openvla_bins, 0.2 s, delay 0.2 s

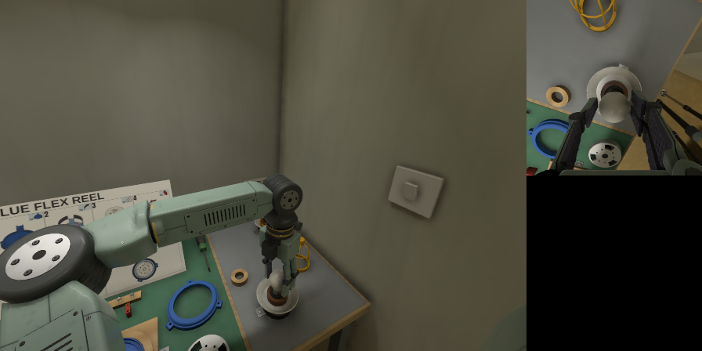R 38 264 518, 0 93 37, 74 25 -62, 53. Base. Camera 534, 0 -93 -37

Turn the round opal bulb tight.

128 128 128 128 47 95 113 128 128 128
